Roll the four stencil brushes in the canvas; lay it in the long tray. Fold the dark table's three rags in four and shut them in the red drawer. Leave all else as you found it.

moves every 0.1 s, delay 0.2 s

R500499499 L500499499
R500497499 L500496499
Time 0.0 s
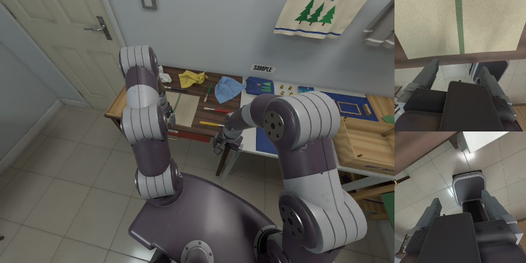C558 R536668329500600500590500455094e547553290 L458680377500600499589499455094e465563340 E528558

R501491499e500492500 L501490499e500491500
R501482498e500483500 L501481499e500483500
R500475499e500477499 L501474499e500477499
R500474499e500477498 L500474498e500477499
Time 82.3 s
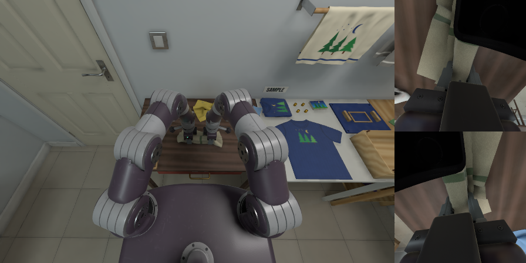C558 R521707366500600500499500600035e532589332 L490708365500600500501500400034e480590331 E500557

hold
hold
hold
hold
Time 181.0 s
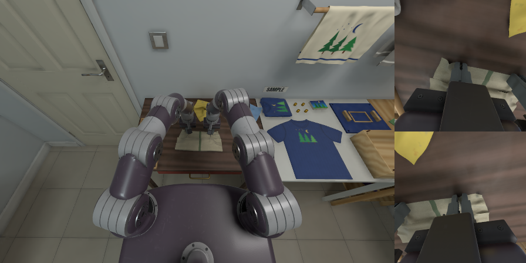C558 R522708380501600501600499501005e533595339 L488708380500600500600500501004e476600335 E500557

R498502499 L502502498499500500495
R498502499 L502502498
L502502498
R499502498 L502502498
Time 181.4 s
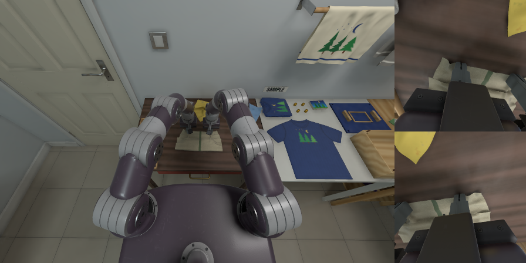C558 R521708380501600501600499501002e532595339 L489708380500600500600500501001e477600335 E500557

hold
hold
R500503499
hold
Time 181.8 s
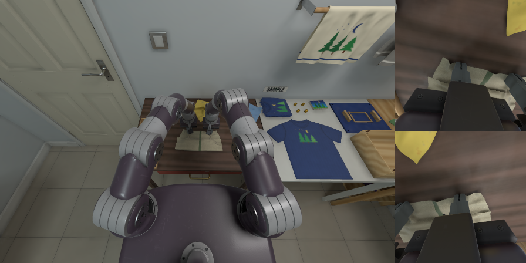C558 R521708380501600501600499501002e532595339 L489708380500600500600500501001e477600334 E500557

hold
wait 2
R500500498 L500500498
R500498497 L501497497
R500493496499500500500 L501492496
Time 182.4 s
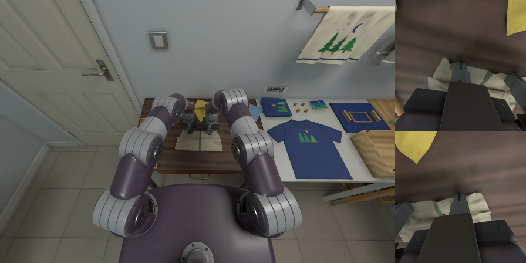C558 R521708380501600501600499501002e532595339 L489708380500600500600500501001e477600335 E500557

R499488495 L500488494
R499485493 L500485492501501500500
R500485491500500501500 L500485490
R500486490 L500486490500500500500
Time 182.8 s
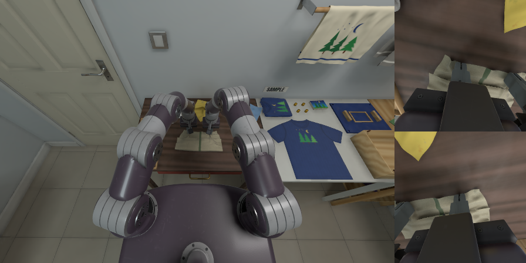C558 R521706379500600500600500501002e532592337 L489706379500600500600500501001e477597333 E500557

R500487489 L500488489
R499488489 L500487489
R500488488 L500487488
R500488488 L500488488
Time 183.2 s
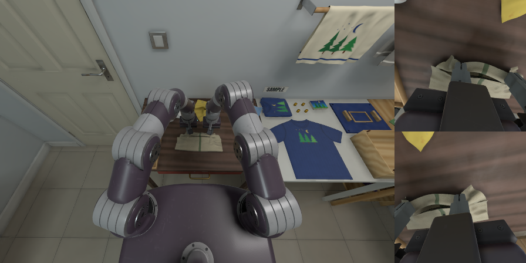C558 R521700375500600500600500501002e532586336 L490700374500600500600500501001e478589331 E500557

R500489489 L500489489
R500491492 L499492492
R500494495 L499494494
R500497497
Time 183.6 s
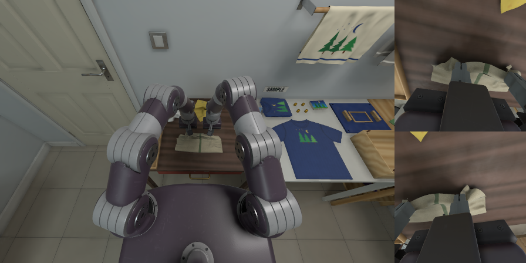C558 R521696371500600500600500501002e532580334 L490696371500600500600500501001e478583329 E500557

hold
hold
hold
hold
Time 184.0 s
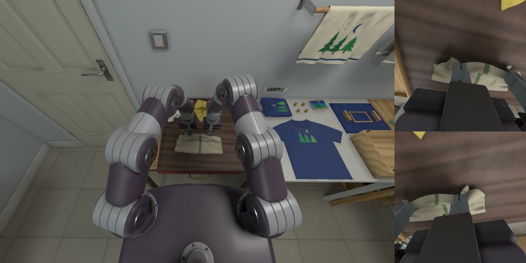C558 R521694370500600500600500501002e532578333 L489694369500600500600500501001e478582328 E500557

hold
hold
hold
R499499498
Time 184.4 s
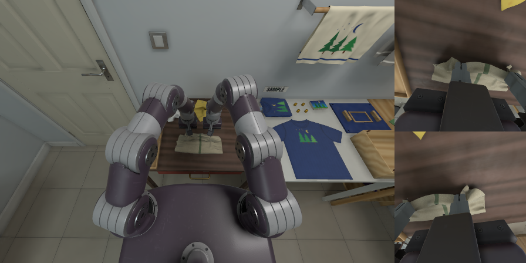C558 R521694370500600500600500501002e532578333 L489694369500600500600500501001e478582328 E500557

R500498496 L500498497
R500497493 L500497493
R501496490 L499496489
R500496486 L499496486
R500496484 L499496484
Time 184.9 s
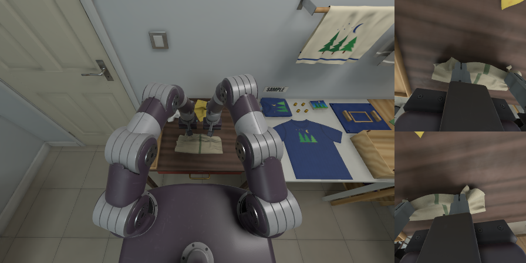C558 R521694368500600500600500501002e532577332 L489694368500600500600500501001e478581327 E500557

R500498483 L499498483
R501501483 L499501483
R500504483 L499504483
R500506484 L499505484
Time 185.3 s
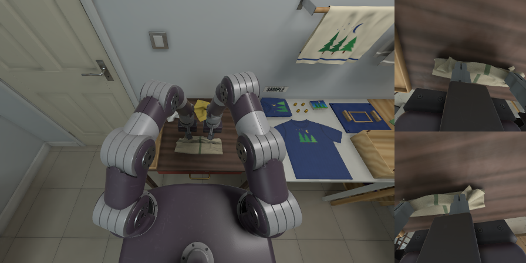C558 R521693363500600500600500501002e532573331 L489693362500600500600500501001e478577325 E500557

R499507485 L500507485
R499509485 L500509486
R500510486 L500511487
R500511488 L499511488
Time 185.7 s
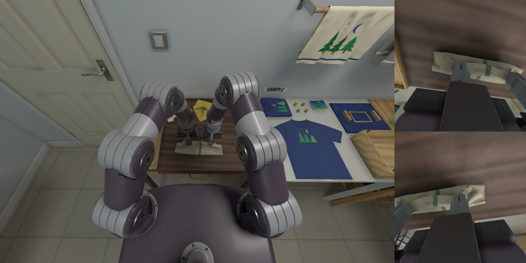C558 R522695356500600500600500501002e531573330 L489695356500600500600500501001e479576323 E500557

R500511490 L500510490
R500508492 L500508492
R500505494 L500506494
hold
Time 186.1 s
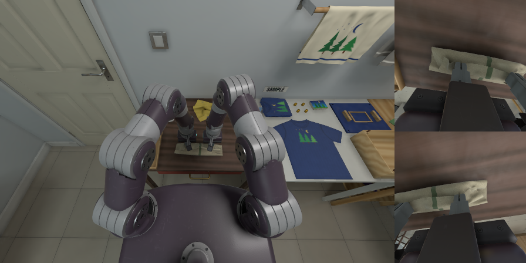C558 R522700352500600500600500501002e529576330 L489700351500600500600500501001e480579323 E500557

hold
hold
hold
hold
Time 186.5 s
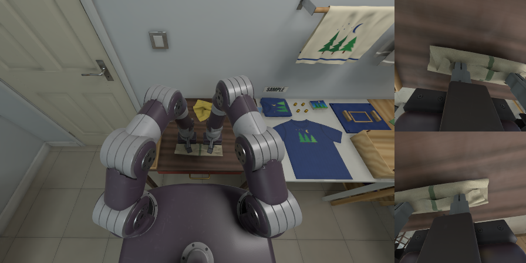C558 R522702350500600500600500501002e529577331 L489702350500600500600500501001e480580324 E500557

hold
R500500499
hold
hold
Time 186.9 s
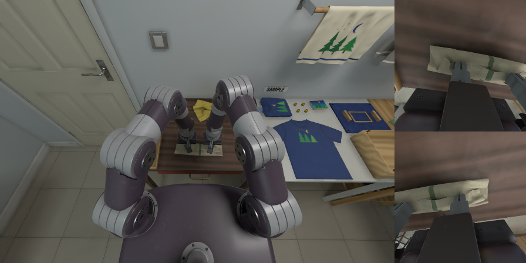C558 R522702350500600500600500501002e529577331 L489702350500600500600500501001e480580324 E500557

hold
hold
hold
hold
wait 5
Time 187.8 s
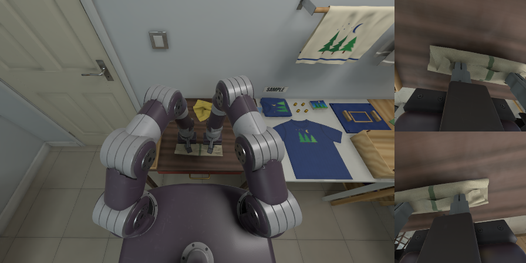C558 R522702350500600500600500501002e529577331 L489702350500600500600500501001e480580324 E500557

hold
hold
hold
hold
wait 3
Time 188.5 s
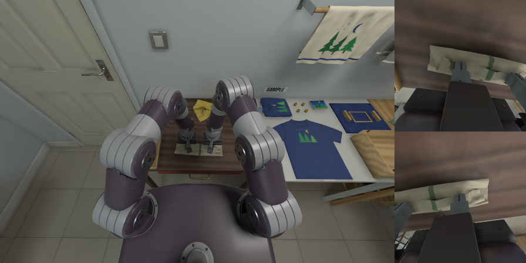C558 R522702350500600500600500501002e529577331 L489702350500600500600500501001e480580324 E500557

hold
hold
hold
hold
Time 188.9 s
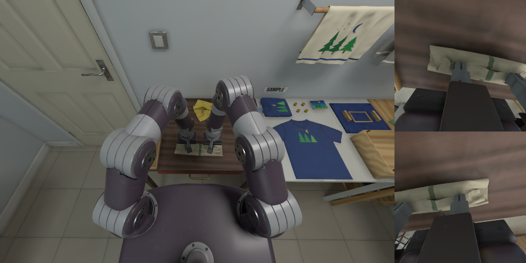C558 R522702350500600500600500501002e529577331 L489702350500600500600500501001e480580324 E500557

hold
R500501499 L500501498
R500503498 L500503498
R500504498 L500504498
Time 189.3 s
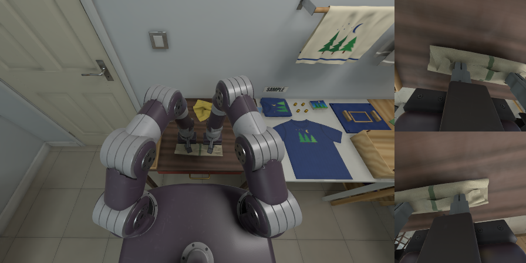C558 R522702350500600500600500501002e529577331 L489702350500600500600500501001e480580324 E500557

R499503498 L500504498
hold
R500500499
hold
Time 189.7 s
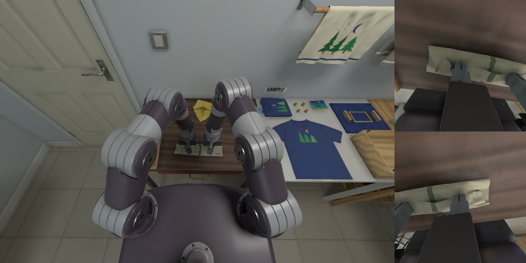C558 R522703350500600500600500501002e528579331 L489704349500600500600500501001e480581324 E500557

hold
hold
hold
hold
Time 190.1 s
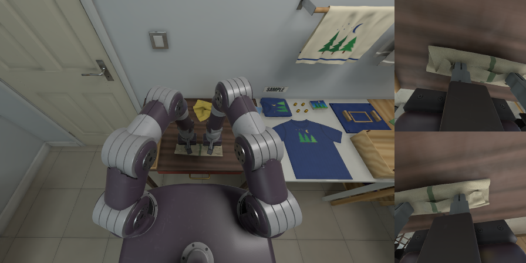C558 R522703350500600500600500501002e529579331 L489703350500600500600500501001e480581324 E500557

hold
L500500499
hold
R500500499
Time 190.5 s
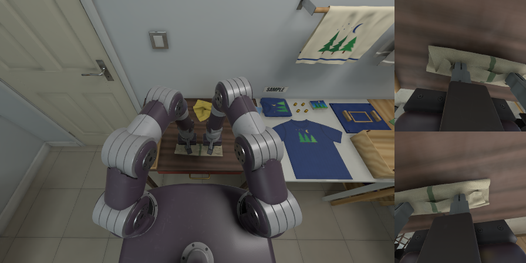C558 R522703350500600500600500501002e529579331 L489703350500600500600500501001e480581324 E500557

L500500500
R500500500
R500500502 L500500501
R500500503 L500500503
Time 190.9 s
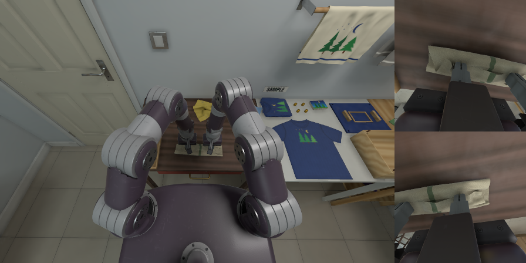C558 R522704350500600500600500501002e529579331 L489704350500600500600500501001e481581324 E500557

R500501505 L500500505
R500500506 L500500506
R500500507 L500500507
R500500509 L500500509
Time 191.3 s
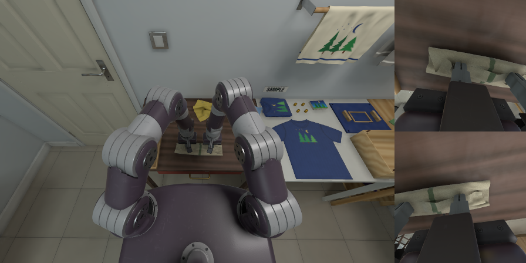C558 R522704352500600500600500501002e529579332 L489704352500600500600500501001e480582325 E500557

R501500510 L500500510
R501500510 L500500510
R500500510 L500500510
R500500510 L499500510
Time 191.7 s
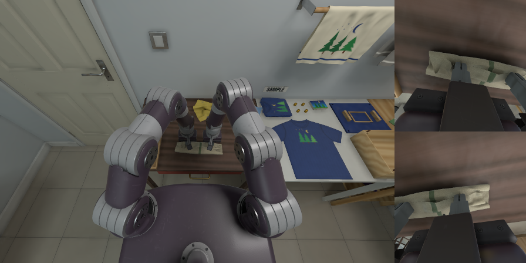C558 R522704356500600500600500501002e529580333 L489704355500600500600500501001e480583326 E500557

R500500510 L500500510
R500500510 L500500509
R500501509 L500500509
R500500508 L500500508
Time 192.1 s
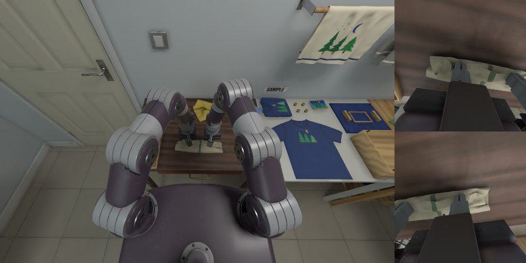C558 R522704360500600500600500501002e530581333 L489704360500600500600500501001e479585327 E500557

R500500506 L500500507
R500500505 L500500506
R500500504 L500500504
R500500502 L499500502
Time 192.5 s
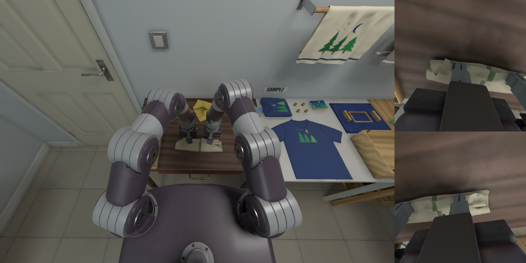C558 R521704364500600500600500501002e531583334 L489704363500600500600500501001e479586328 E500557

hold
L500499500
hold
hold
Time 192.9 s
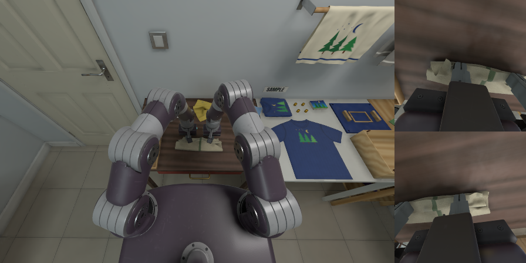C558 R521704365500600500600500501002e531583334 L489704364500600500600500501001e478587329 E500557

hold
hold
hold
hold
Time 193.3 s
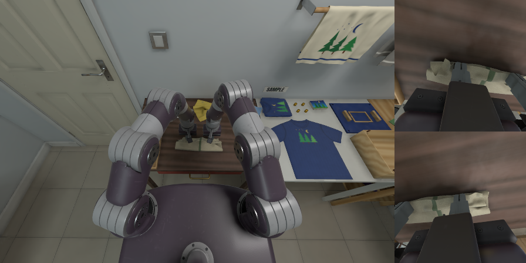C558 R521704365500600500600500501002e531583334 L489704365500600500600500501001e479587329 E500557

hold
hold
hold
hold
hold
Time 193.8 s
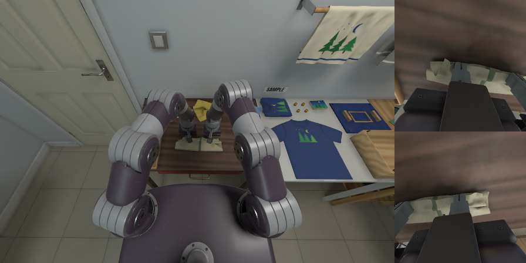C558 R521704365500600500600500501002e531583334 L489704365500600500600500501001e479587329 E500557

hold
hold
hold
hold
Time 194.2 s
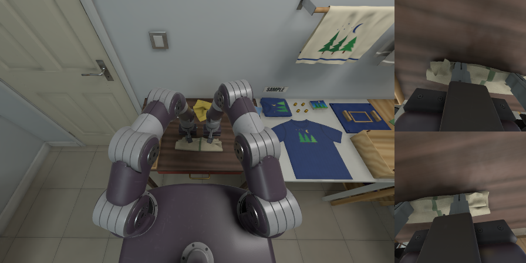C558 R521704365500600500600500501002e531583334 L489704365500600500600500501001e479587329 E500557

hold
hold
hold
hold
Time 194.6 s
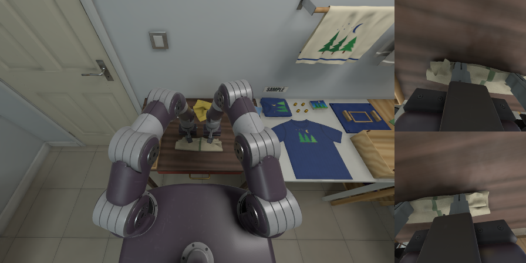C558 R521704365500600500600500501002e531583334 L489704365500600500600500501001e479587329 E500557

hold
hold
hold
hold
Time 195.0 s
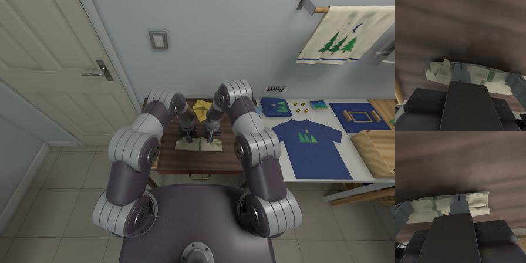C558 R521704365500600500600500501002e531583334 L489704365500600500600500501001e479587329 E500557

hold
hold
hold
hold
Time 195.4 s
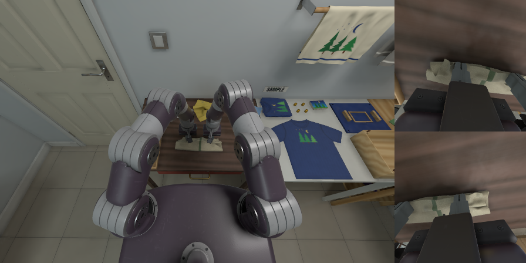C558 R521704365500600500600500501002e531583334 L489704365500600500600500501001e479587329 E500557

hold
hold
hold
hold
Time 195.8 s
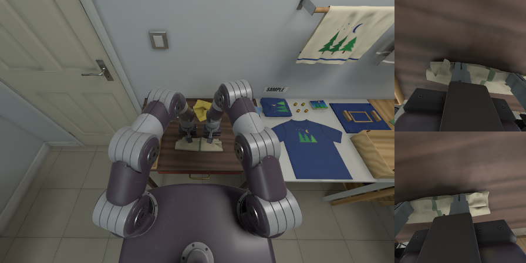C558 R521704365500600500600500501002e531583334 L489704365500600500600500501001e479587329 E500557

hold
hold
hold
hold
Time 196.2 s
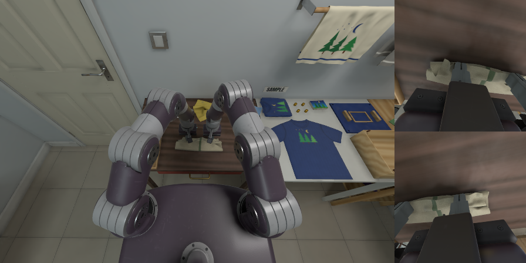C558 R521704365500600500600500501002e531583334 L489704365500600500600500501001e479587329 E500557

hold
hold
hold
hold
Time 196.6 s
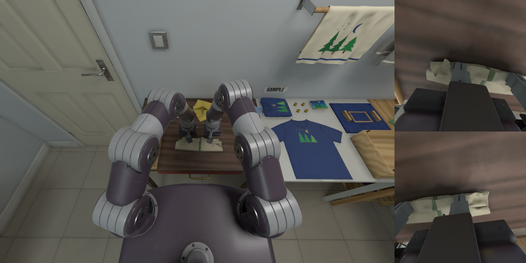C558 R521704365500600500600500501002e531583334 L489704365500600500600500501001e479587329 E500557

hold
hold
hold
hold
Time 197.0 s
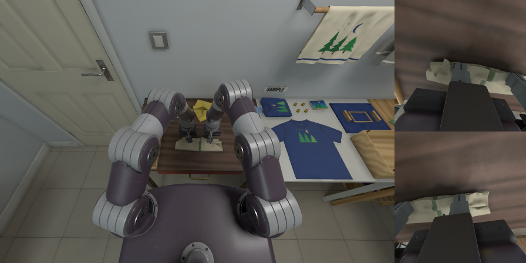C558 R521704365500600500600500501002e531583334 L489704365500600500600500501001e479587329 E500557

hold
hold
hold
hold
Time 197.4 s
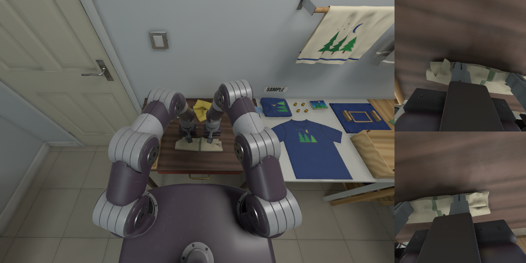C558 R521704365500600500600500501002e531583334 L489704365500600500600500501001e479587329 E500557

hold
hold
hold
hold
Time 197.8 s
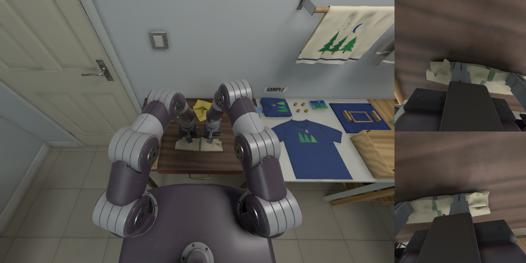C558 R521704365500600500600500501002e531583334 L489704365500600500600500501001e479587329 E500557

hold
hold
hold
hold
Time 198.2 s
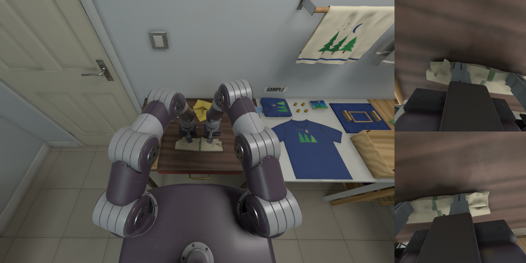C558 R521704365500600500600500501002e531583334 L489704365500600500600500501001e479587329 E500557

hold
hold
hold
hold
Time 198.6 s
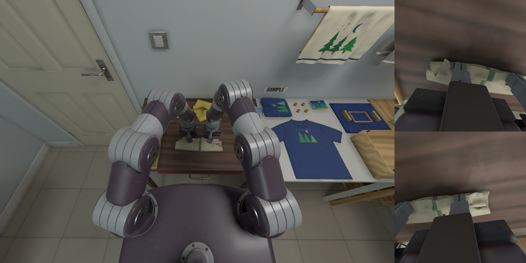C558 R521704365500600500600500501002e531583334 L489704365500600500600500501001e479587329 E500557

hold
hold
hold
hold
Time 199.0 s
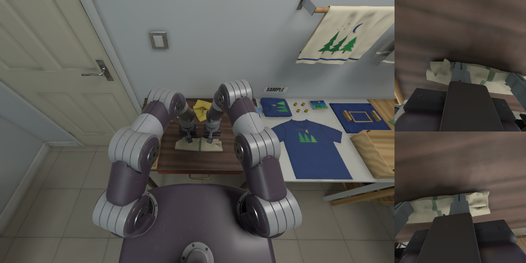C558 R521704365500600500600500501002e531583334 L489704365500600500600500501001e479587329 E500557

hold
hold
hold
hold
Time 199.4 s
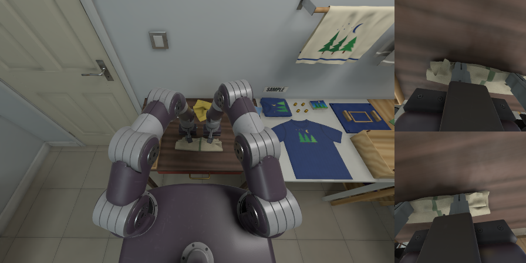C558 R521704365500600500600500501002e531583334 L489704365500600500600500501001e479587329 E500557

hold
hold
hold
hold
